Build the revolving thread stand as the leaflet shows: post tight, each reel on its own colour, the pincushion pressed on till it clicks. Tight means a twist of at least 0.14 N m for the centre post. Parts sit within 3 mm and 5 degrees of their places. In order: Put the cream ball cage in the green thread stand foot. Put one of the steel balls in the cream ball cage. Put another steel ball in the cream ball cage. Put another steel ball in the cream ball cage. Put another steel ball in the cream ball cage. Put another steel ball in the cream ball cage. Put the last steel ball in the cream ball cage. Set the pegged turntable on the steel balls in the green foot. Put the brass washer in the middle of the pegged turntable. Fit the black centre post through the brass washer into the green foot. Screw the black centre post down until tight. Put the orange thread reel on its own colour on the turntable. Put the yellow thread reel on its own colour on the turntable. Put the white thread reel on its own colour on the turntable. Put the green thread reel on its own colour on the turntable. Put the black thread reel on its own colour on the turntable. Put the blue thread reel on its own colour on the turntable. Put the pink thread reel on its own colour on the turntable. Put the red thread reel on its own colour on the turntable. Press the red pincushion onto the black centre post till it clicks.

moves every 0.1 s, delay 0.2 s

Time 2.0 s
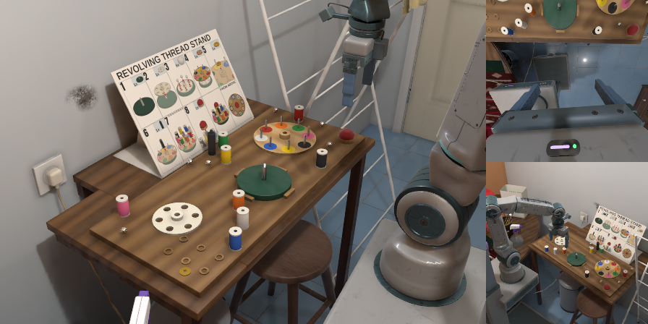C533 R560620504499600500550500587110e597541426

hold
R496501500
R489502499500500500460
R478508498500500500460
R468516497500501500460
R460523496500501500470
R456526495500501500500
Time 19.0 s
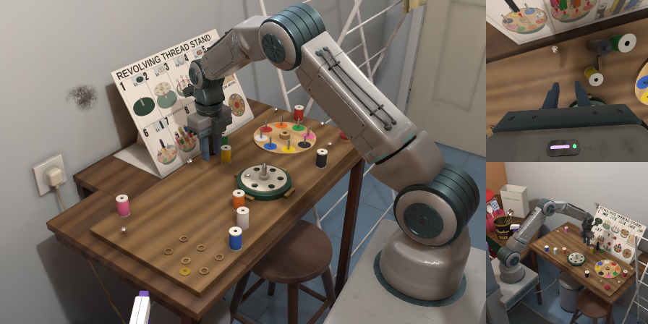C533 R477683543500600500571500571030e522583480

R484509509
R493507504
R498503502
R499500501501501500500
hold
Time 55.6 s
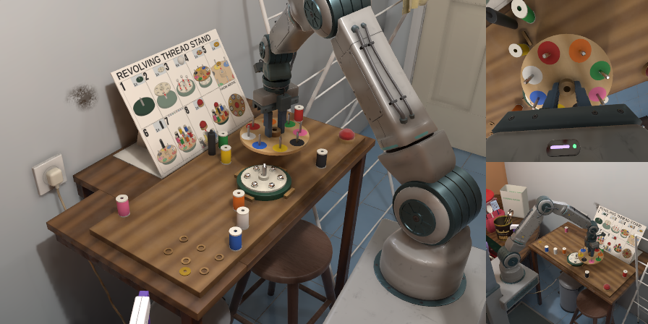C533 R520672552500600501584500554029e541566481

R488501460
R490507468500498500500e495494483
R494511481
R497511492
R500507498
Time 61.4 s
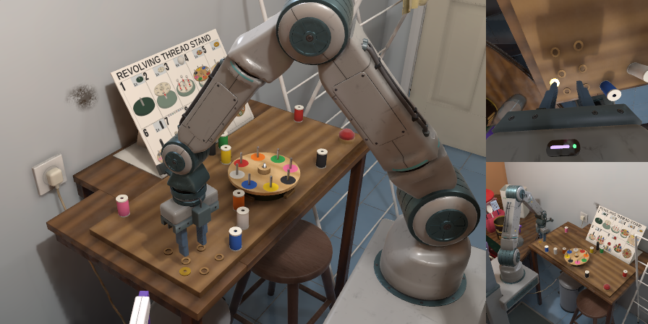C533 R473685454500600500571500570037e525559432

hold
hold
hold
hold
hold
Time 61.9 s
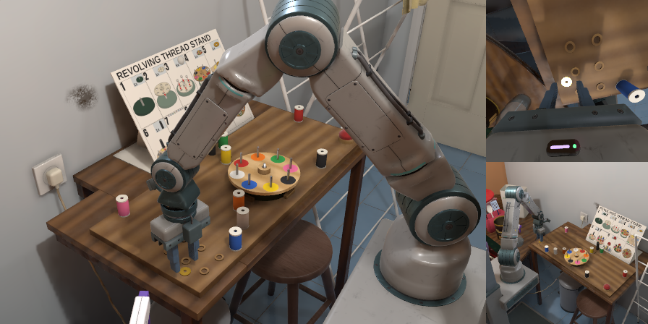C533 R470689449500600500570500571037e522562430

R500501500
R500503499
R501505499e498503497
R501505499e497503497
R500505499e497502499
R500505500e497502501
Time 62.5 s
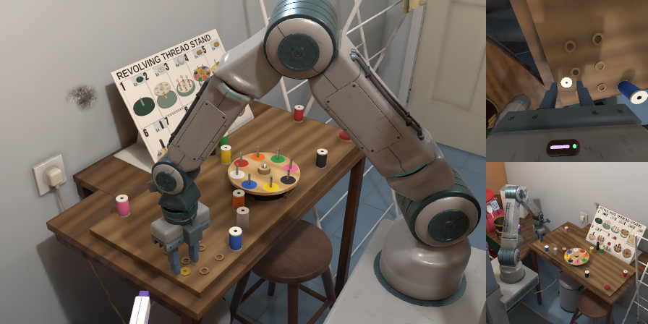C533 R471691448500600500570500571037e521562430

R501506500e497503501
R501505500e497502500
R500504500e498502500
R500503500500500501500e498502501
R500503500
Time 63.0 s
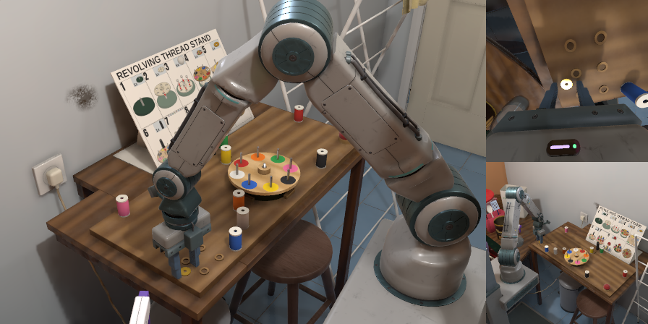C533 R471693448500600500570500571037e520564430

R500502500
R500502500
R500503500
R500500500
hold
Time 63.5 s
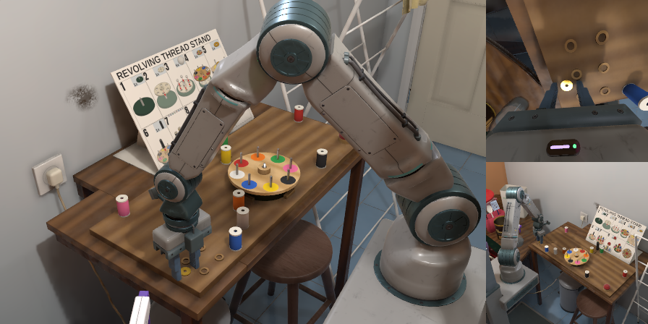C533 R471694448499600500570500571037e519564430

hold
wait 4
R500500500500500500463
hold
hold
hold
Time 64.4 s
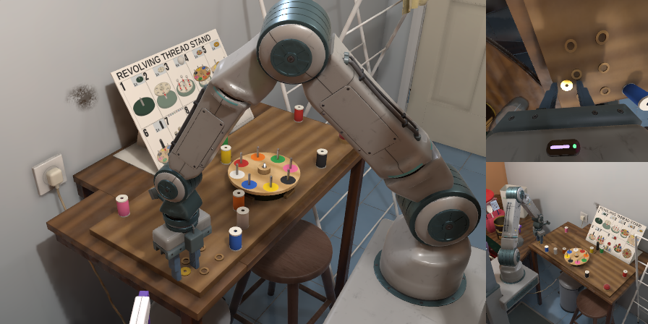C533 R471694448500600500570500571029e519564430

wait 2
R502492504
R506484510
R513479522
R519478533500501499500
R522480541500503499500
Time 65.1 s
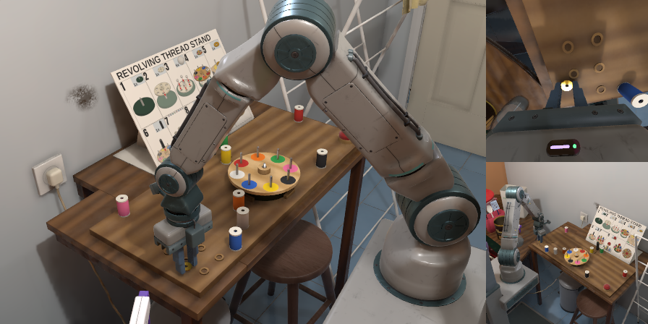C533 R472691450499600500570500571021e521562431

R524483544500503500500
R525486545500503500500
R526488545500503499500
R525489545500503499500
R525489546500503500500
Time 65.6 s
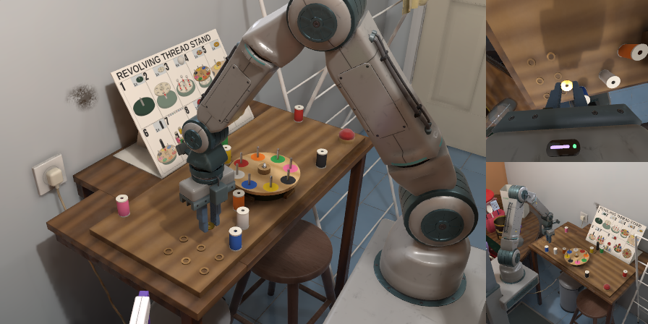C533 R483681472499600500573500568021e532555441

R525488546500504500500
R525488546500504500500
R525489545500503500500
R525490546500503500500
R526493546500503500500
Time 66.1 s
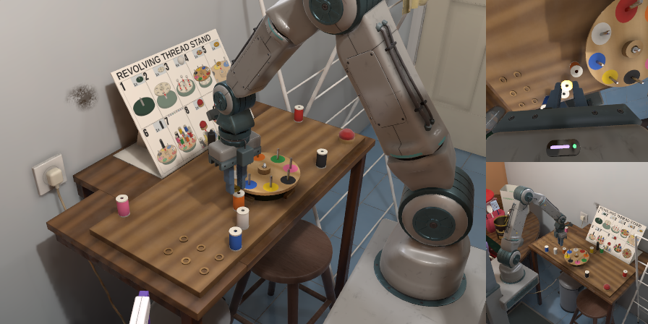C533 R496675495500600500577500564021e538554451

R526497545500503500500
R522504540501503500500
R517510532
R510514519500501499500
R505513508
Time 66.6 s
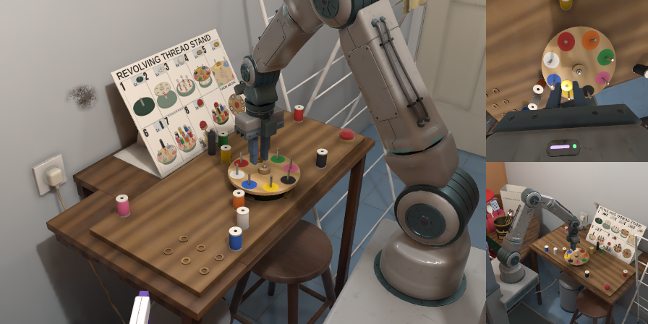C533 R510672522499600500581501559021e542556463

R502507502
hold
R500500500
hold
hold
